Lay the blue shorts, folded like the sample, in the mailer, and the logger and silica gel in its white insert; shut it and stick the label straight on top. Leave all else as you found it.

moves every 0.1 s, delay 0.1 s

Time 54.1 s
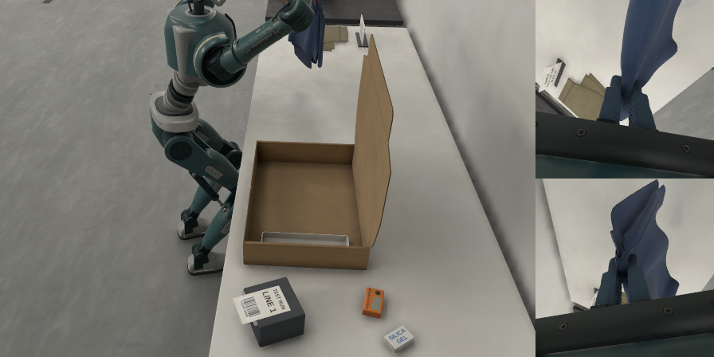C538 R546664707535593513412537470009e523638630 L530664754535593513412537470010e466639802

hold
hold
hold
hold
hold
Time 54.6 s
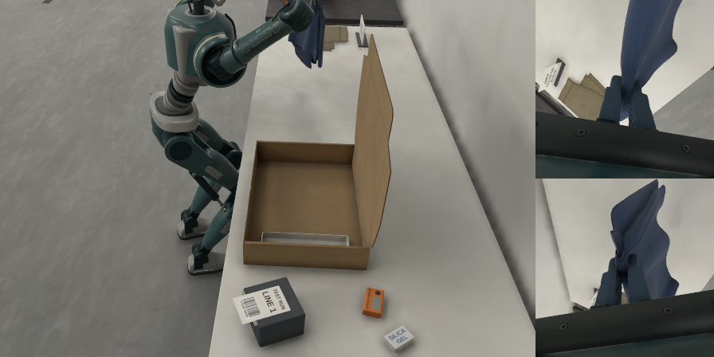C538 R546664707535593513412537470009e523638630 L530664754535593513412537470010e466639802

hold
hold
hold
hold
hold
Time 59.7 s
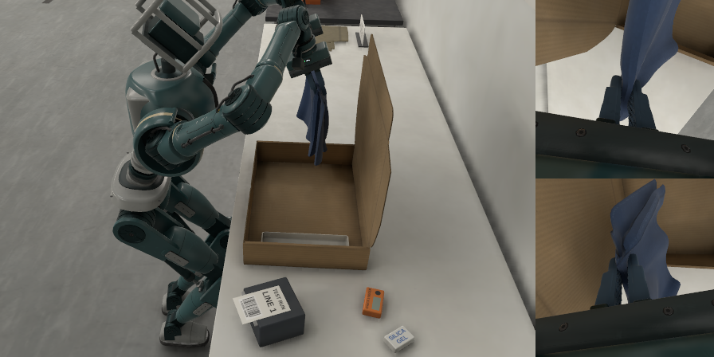C538 R536664551537593501407537500009e491637487 L535664599537593501407537499010e490639667

B493472489
B493474490
B494476491
B495478492
B495480492
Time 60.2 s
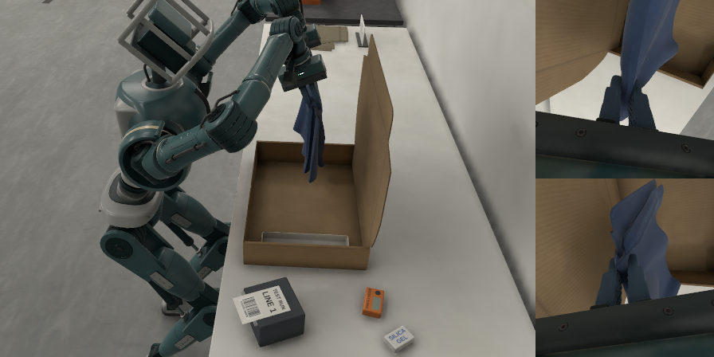C538 R531664532537593499407537503009e483637469 L533664581537593500407537503010e489639650

B495482493
B496485494
B497487495
B498489496
B498491497
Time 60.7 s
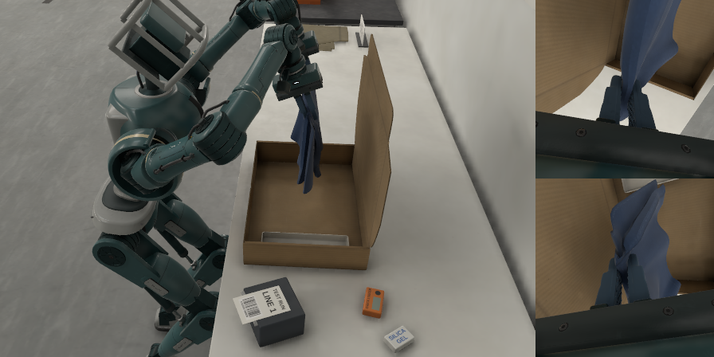C538 R528664521537593498407537505009e478637458 L531664569537593499407537505010e489639639

B498494497
B499496498
hold
hold
hold
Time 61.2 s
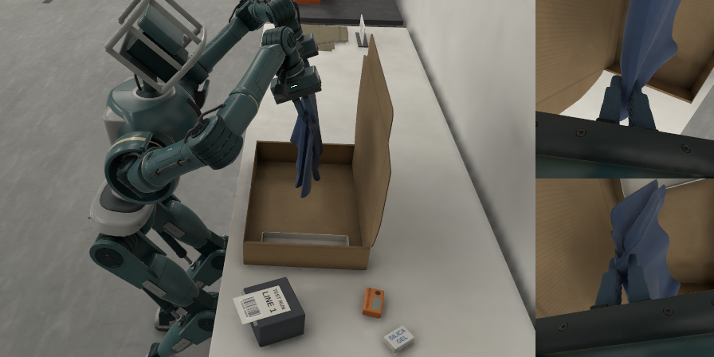C538 R527664517537593498407537506009e477637455 L530664566537593498407537505010e489639635

hold
hold
hold
hold
hold
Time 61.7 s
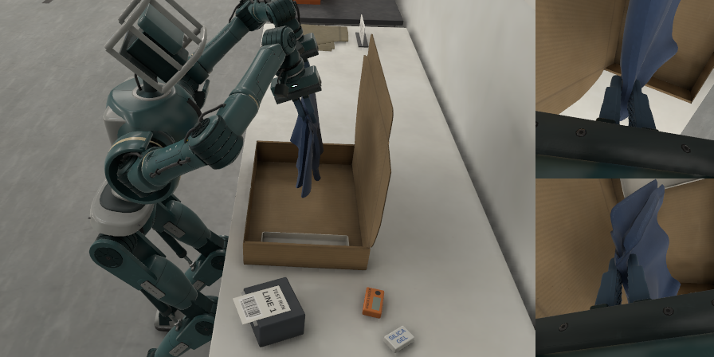C538 R527664517537593498407537506009e477637455 L530664566537593498407537505010e489639635

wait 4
R503500502 L503500502
R506501503500500499500 L506501503500500499500
R509503505 L509503505499500498500
R511503505500500498500 L510503506
R513504506500500497500 L512503507500500498500
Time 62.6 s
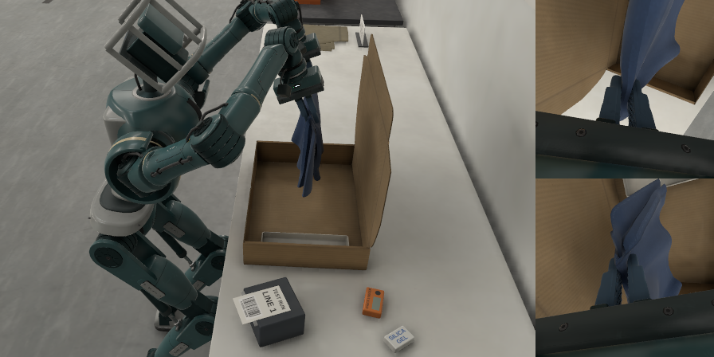C538 R529665519538593498408538506009e478638456 L532665567538592498408538505010e489640636

R514505506500499497500 L513504506500500497500
R515505506 L514505507500500497500
R515505507500500498500 L514506507500500498500
R515506507499500497500 L515507507500499498500
R514507507499500497500 L515507507500499497500
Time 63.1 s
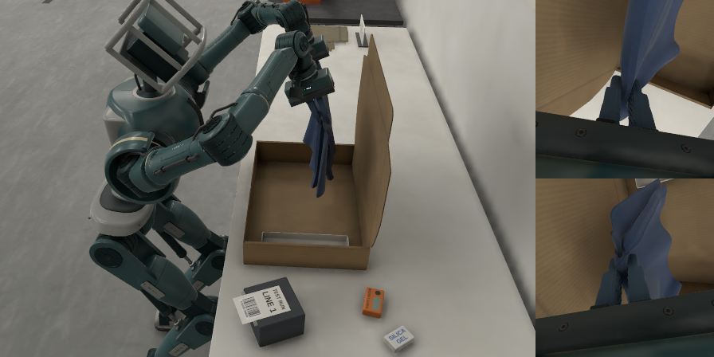C538 R537667522542591498409542505009e482639460 L540668571542591498409542505010e490643638

R514507506500500497500 L514507507500500497500
R513507505500500497500 L512507506500500497500
R512507504 L511506504
R510507504500500498500 L510507504500500498500
R509508503500500498500 L510508503500500498500e500502503
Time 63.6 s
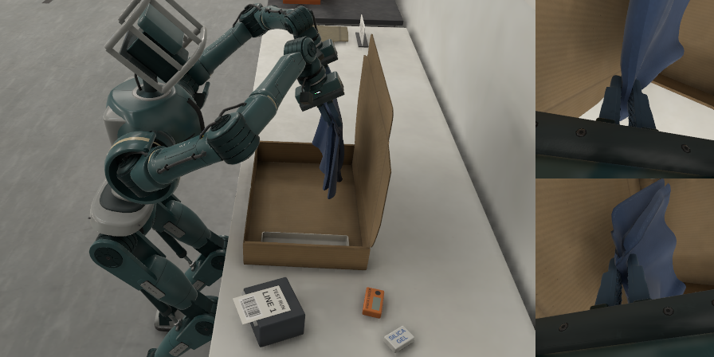C538 R545671526546589497411546504009e485641464 L547672574546589498411546504010e491646640

R508510502500500498500 L509509503500500498500
R508511501500500498500 L508510502500500498500
R508512502500500498500 L507513502500500498500
R508514502500500498500 L508514502500500498500
R507514502500500498500 L508514502500500498500
